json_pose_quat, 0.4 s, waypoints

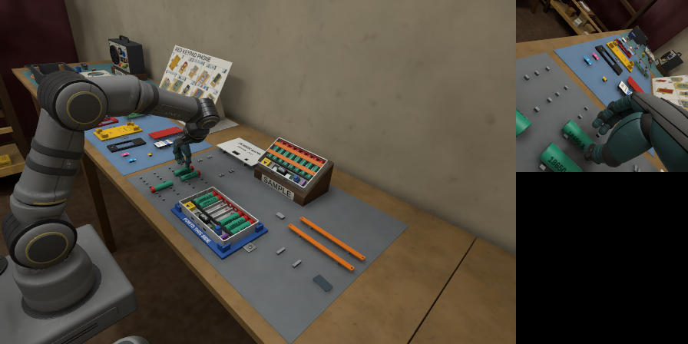R 458 147 38, 0 0 -100, 0 100 0, 22, tips 13 22 104, 20 56 105, 5 57 106. Base. Camera 51 -585 508, 60 61 -52, 73 -68 6
{"arm": {"position": [0.458, 0.147, 0.038], "rotation": [0.001, 0.001, 1.000, 0.001], "gripper": 0.022, "thumb": [0.013, 0.022, 0.104], "index": [0.020, 0.056, 0.105], "middle": [0.005, 0.057, 0.106]}, "base": [0.000, 0.000, 0.000]}

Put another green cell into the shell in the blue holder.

{"arm": {"position": [0.455, 0.147, 0.017], "rotation": [0.000, 0.002, 1.000, 0.001], "gripper": 0.023, "thumb": [0.012, 0.022, 0.104]}}
